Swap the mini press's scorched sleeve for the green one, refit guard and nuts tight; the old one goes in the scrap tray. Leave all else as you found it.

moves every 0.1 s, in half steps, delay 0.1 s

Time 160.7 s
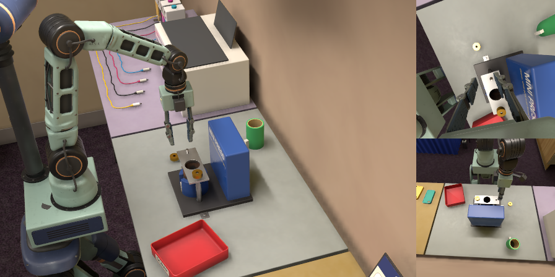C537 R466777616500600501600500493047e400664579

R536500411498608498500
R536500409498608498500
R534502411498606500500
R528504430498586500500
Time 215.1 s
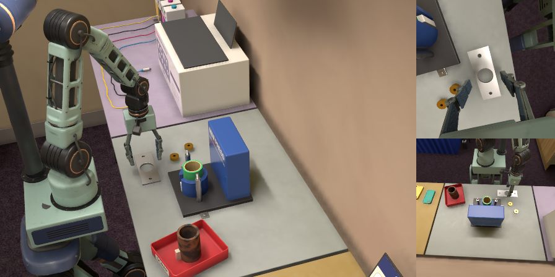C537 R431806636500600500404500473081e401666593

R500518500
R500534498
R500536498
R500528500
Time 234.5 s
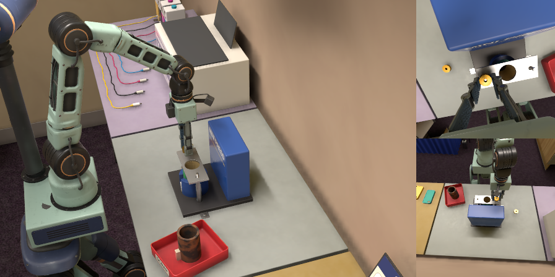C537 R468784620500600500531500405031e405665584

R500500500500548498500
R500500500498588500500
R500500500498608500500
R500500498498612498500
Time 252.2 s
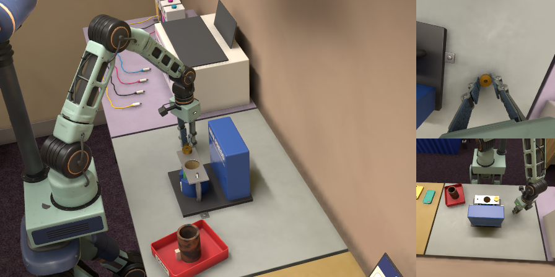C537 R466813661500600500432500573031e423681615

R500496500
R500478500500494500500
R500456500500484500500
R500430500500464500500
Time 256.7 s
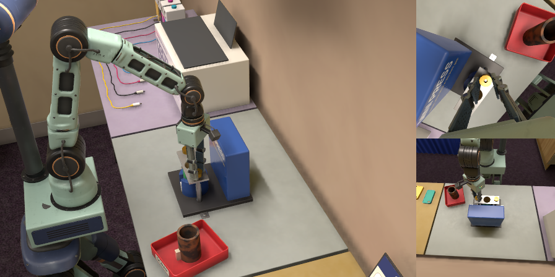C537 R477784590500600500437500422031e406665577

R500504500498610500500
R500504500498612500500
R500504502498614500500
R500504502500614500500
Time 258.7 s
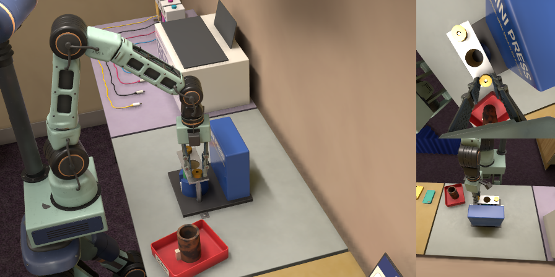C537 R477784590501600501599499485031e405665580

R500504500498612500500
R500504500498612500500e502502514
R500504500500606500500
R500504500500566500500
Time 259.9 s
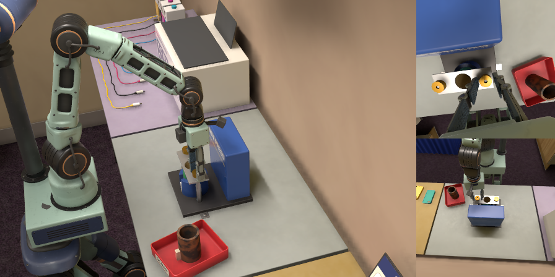C537 R477785590500600500539500408041e405665582

R500500500500432502500
R500498500500400502500
R500498500500390500500
R500500500500390500500
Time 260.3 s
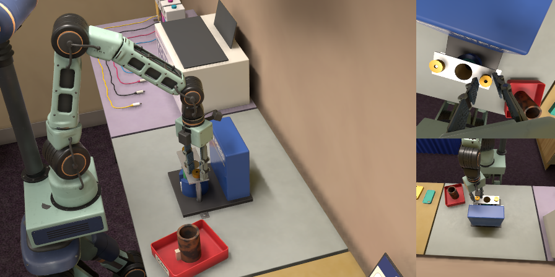C537 R477785590500600500587500451041e405665581

R500500500500390500500
R502500500500388500500
R500500500502390502500
R500500500502390502500
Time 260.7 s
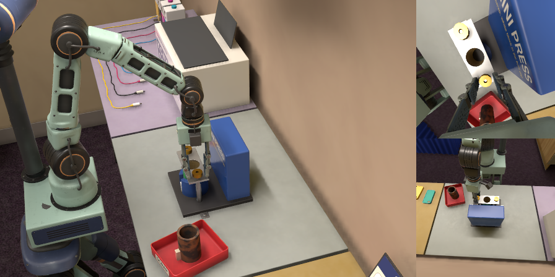C537 R477785590500600500591500542041e406665580

R500500500500390500500
R498498500500390500500
R500498500500390500500
R502500498500392500500
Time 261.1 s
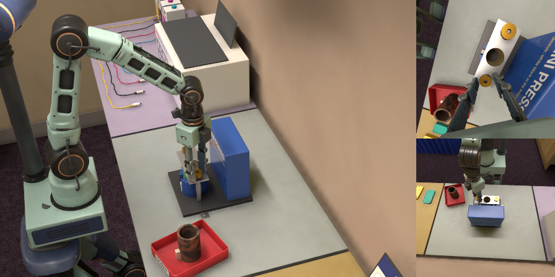C537 R477784590500600500531500595041e405665579

R500500500500390502500
R500500500500388502500
R500500500500388500500
R500500500502390500500
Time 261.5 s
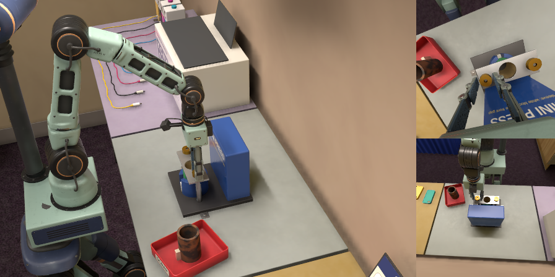C537 R477784590500600500450500586041e406665579

R500498500500390502500
R500500500500390500500
R500500500500390500500
R500500498500388500500
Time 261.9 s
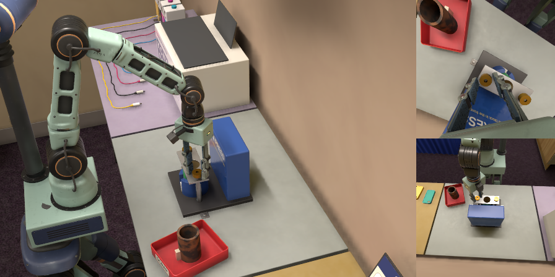C537 R477784590500600500405500532041e406665578

R500500500500388502500
R500500500500388502500
R500498500502388500500
R500500500502390500500
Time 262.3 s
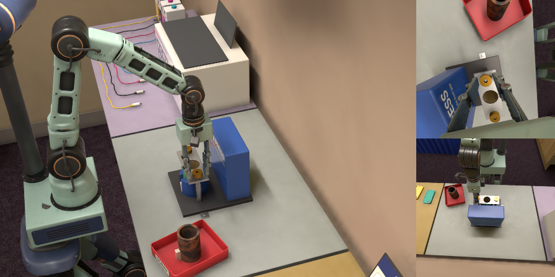C537 R477784590500600500419500441041e406665577

R500500500500390500500
R500500500500390500500
R500498500500390500500
R498498500500414500500
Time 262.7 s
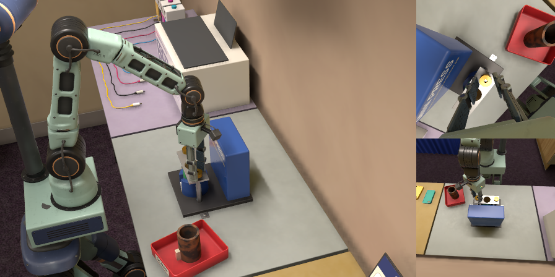C537 R477784590500600500486500401041e406665576

R500500500500458500500
hold
hold
R500500500500502500460
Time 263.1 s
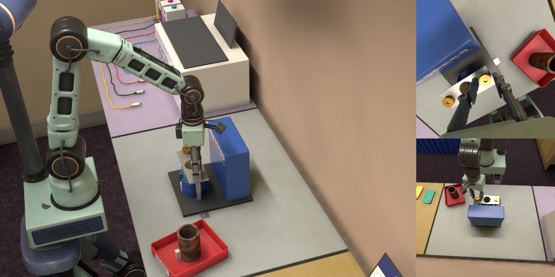C537 R477784590500600500497500400041e406665576

hold
hold
R500500498
hold
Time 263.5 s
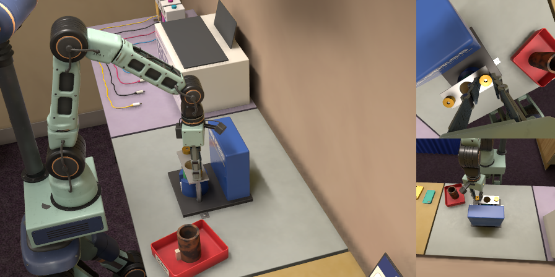C537 R477784590500600500497500400032e406665576

hold
R500500498500524500500
R500500498500568500500
R500500498500600500500
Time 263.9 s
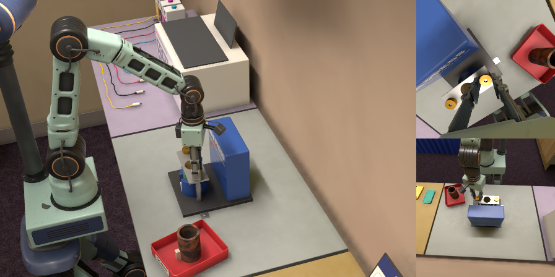C537 R477784590500600500474500403032e406665576

R500500498500610500500
R500500498500614500500
R500500498498614500500
R500500498498614500500
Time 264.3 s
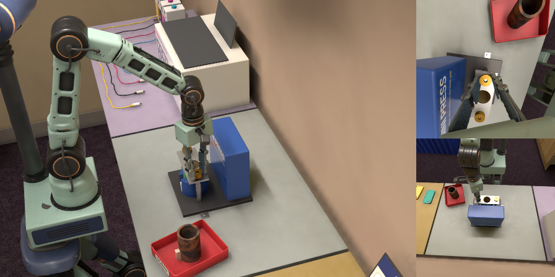C537 R477784590500600500411500454032e406665577

R500500498500612500500
R500500498498610500500
R500500500498610500500
R500500498498612500500
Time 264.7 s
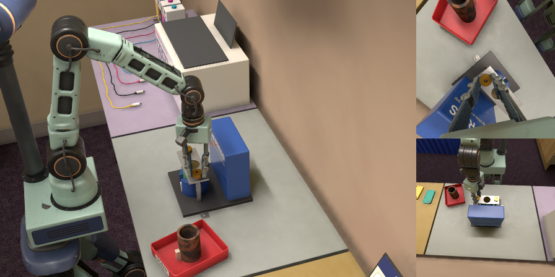C537 R477784590500600500407500536032e406665578

R500500500498610500500
R500500500498610500500
R500500500498610500500
R500500500498610498500
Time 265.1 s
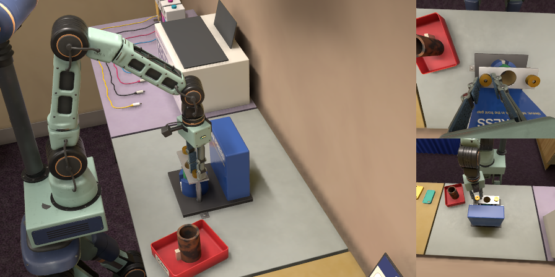C537 R477784590500600501464499593032e406665578

R500500500498612498500
R500500500498610500500
R500500500498610500500
R500500500498612500500
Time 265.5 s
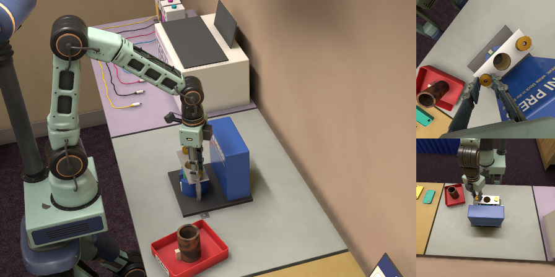C537 R477784590500600501545499589032e405665579

R500500500496612500500
R500500500496610500500
R500500500498610500500
R500500500498610502500
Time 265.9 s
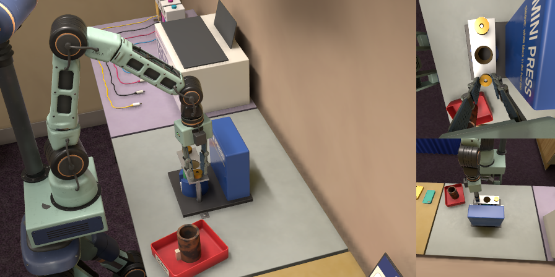C537 R477784590501600501596499526032e405665579

R500500500498610502500
R502500500498612502500
R502500500498612502500
R502500500500612500500e502502514
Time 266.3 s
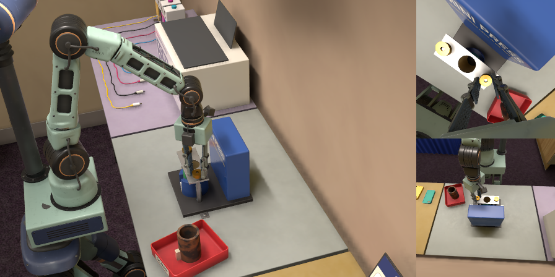C537 R477784590500600500578500438032e405665580

R500500500500612500500
R500500500500586500500
R500500500500542500500
hold
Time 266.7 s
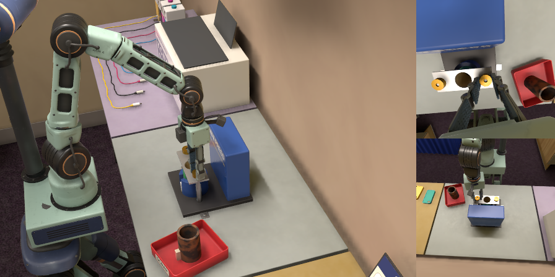C537 R477784590500600500539500408032e405665582

hold
R500500500500500500510
hold
hold
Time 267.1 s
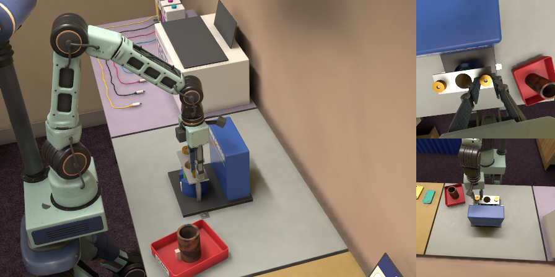C537 R477784590500600500539500408041e405665582

hold
R500500500500492500500
R500500500500452500500
R500500500500412500500
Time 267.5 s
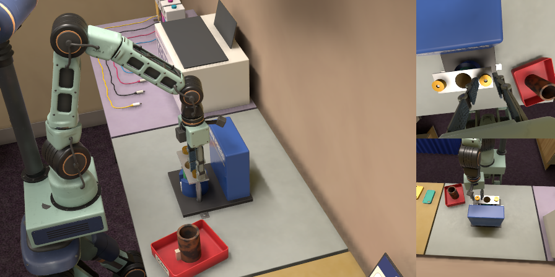C537 R477784590500600500552500415042e405665582

R500500500500394502500
R500500498500390502500
R500500500500390500500
R500500500502390500500
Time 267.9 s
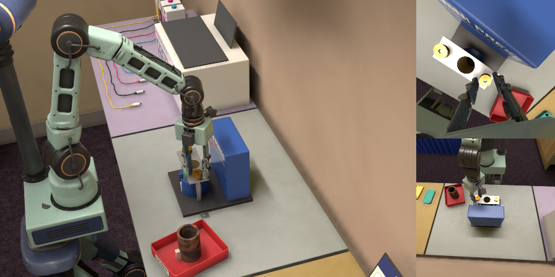C537 R477784590500600500598500479042e405665581

R500500500502388502500
R500500500500390502500
R500500500500390500500
R500500500500388500500
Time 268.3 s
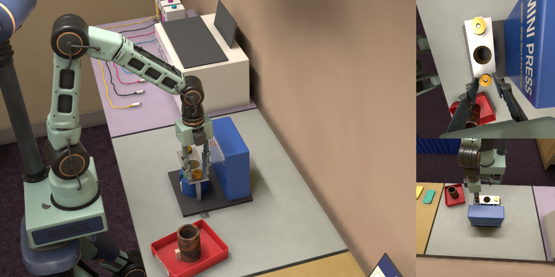C537 R477784590500600500581500559042e405665580

R500500500500388500500
R500500500500390500500
R500500500500390502500
R500500500500390502500
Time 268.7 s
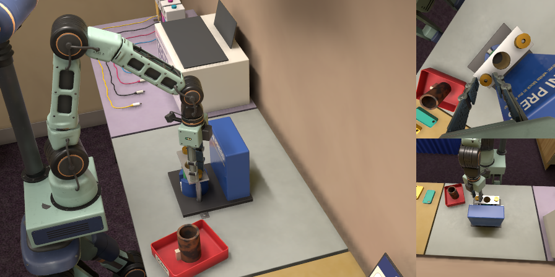C537 R477784590500600500500500600042e405665579

R500500500502390502500
R500500500502390500500
R500500500500388500500
R500500500500388500500
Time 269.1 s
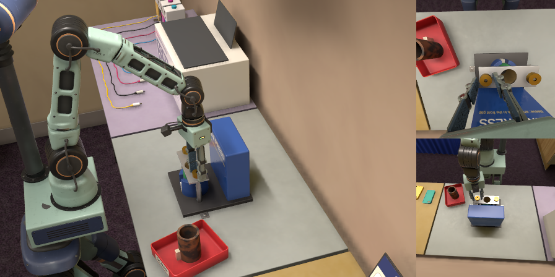C537 R477784590500600500426500567042e406665578

R500500500500390500500
R500500498500388500500
R500500500500390502500
R500500500500392502500
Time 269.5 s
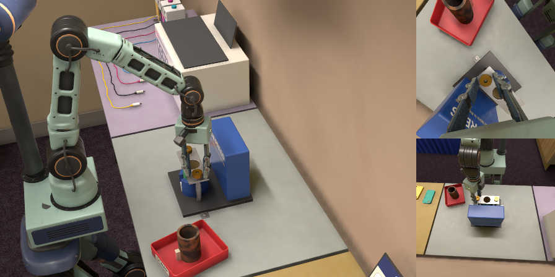C537 R477784590500600500400500490042e406665578

R500500500500388500500
R500500500502388500500
R500500500502388500500
R500500500500390500500
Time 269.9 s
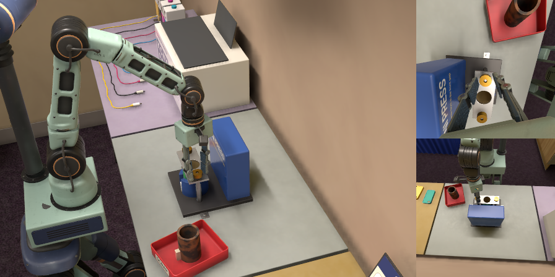C537 R477784590500600500433500426042e406665577

R500500500500390500500
R500500500500396500500
R500500500500436500500
hold
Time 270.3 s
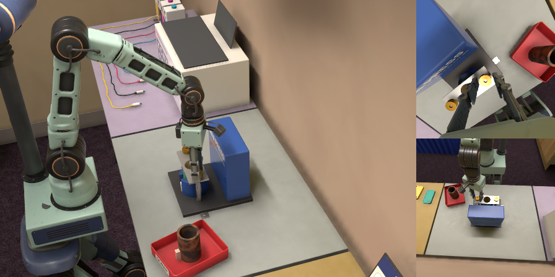C537 R477784590500600500496500400042e406665576

R500500500500496500500
R500500500500500500460
hold
hold
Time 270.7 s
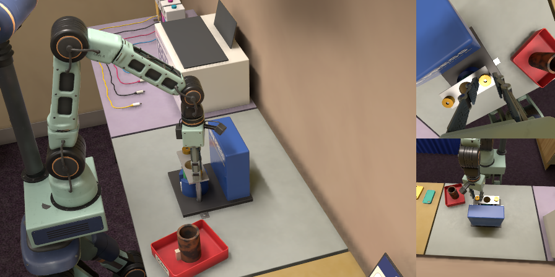C537 R477784590500600500497500400035e406665576

hold
hold
hold
R500500498500508500500
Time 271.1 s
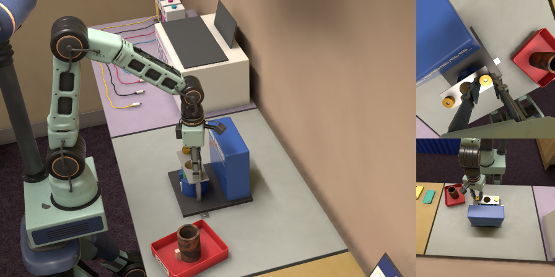C537 R477784590500600500497500400032e406665576

R500500498500546500500
R500500498500588500500
R500500498500608500500
R500500498500612500500
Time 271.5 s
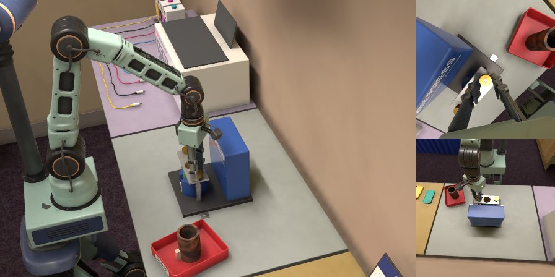C537 R477784590500600500446500416032e406665577

R500500498498612500500
R500500498498612500500
R500500498498612500500
R500500498498610500500
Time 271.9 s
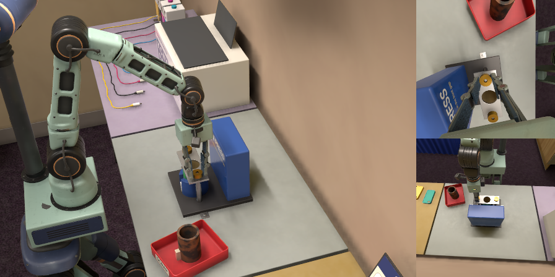C537 R477785590500600500401500484032e406665577

R500500498498612500500
R500500498498612500500
R500500498498610500500
R500500498498612500500
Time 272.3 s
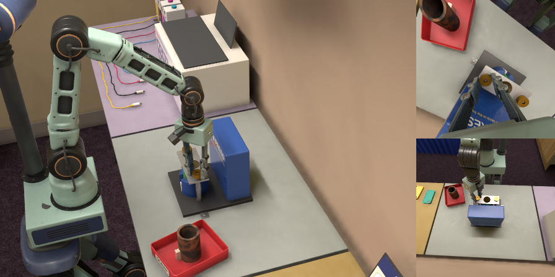C537 R477785590500600501422500563032e406665578

R500500498498612500500
R500500500498612500500
R500500500498610500500
R500500500498612500500
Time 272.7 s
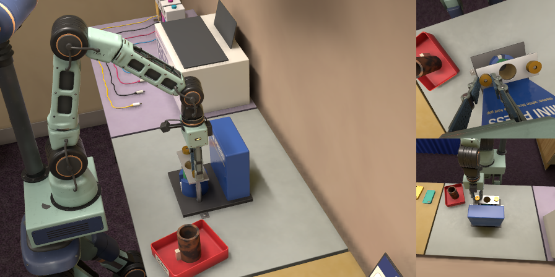C537 R477785590500600501505499600032e405665578

R500500500498610500500
R500500500498612500500
R500500500498612500500
R500500500498610502500
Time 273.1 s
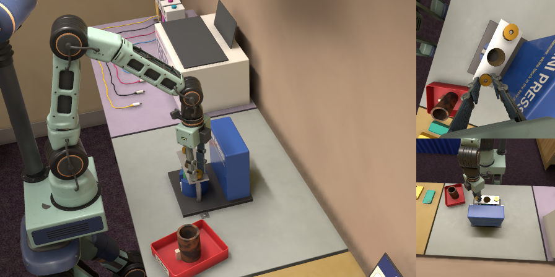C537 R477785590501600501578499563032e405665579

R500500500498610502500
R500500500498610502500
R500500500498612502500
R500500500498612502500
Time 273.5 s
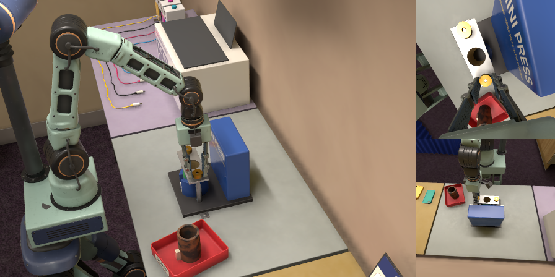C537 R477785590501600500599499485032e405665580

R500500500498612502500
R500500500500612502500
R502500500500610500500
R502500500500602500500
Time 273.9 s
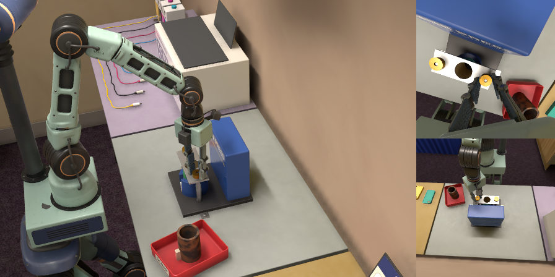C537 R477785590500600500556500417032e405665581

R502500500500564500500
R502500500500524500500
hold
hold
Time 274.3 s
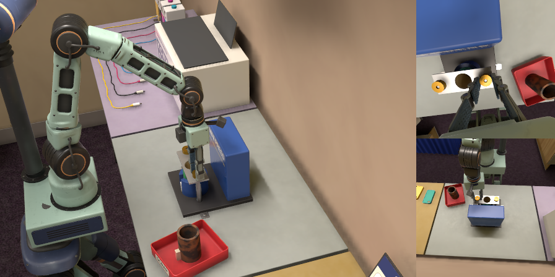C537 R477785590500600500539500408032e405665581

R502500500500500500510
hold
hold
R498500500
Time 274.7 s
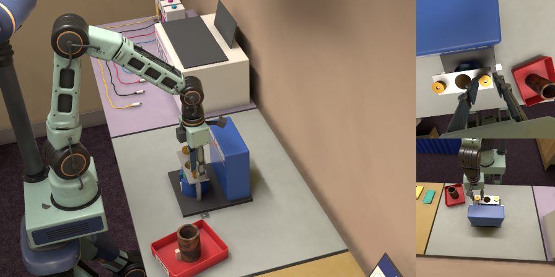C537 R477785590500600500539500408042e405665581

R498500500500492500500
R500500500500454500500
R500500500500412500500
R500500500500394502500
